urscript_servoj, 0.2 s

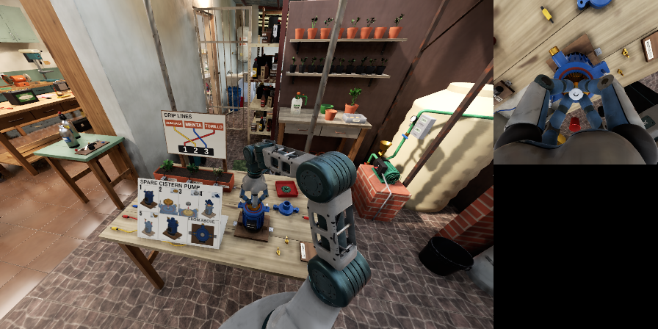R joints 67 -80 18 96 1 66 -151, 508 -71 199, 0 0 -100, -95 30 0, 19, tips 0 -19 157, 19 0 157, 0 20 157, -19 0 157. Torso joints 574. Base. Camera 23 134 782, 77 -27 -58, -33 -94 0
servoj([1.1730, -1.3878, 0.3167, 1.6718, 0.0099, 1.1534, -2.6345])
rq_move(224)
set_thumb([0.000, -0.019, 0.157])
set_index([0.019, 0.000, 0.157])
set_middle([0.000, 0.020, 0.157])
set_ring([-0.019, 0.000, 0.157])
set_torso([0.574])
set_base([0.000, 0.000, 0.0000])

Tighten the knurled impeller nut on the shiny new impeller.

servoj([1.1518, -1.3646, 0.3044, 1.6863, 0.0096, 1.1523, -2.2738])
rq_move(248)
set_thumb([0.000, 0.000, 0.147])
set_index([-0.009, 0.000, 0.139])
set_middle([0.000, -0.008, 0.140])
set_ring([0.009, 0.000, 0.140])
set_base([0.000, 0.000, 0.0001])
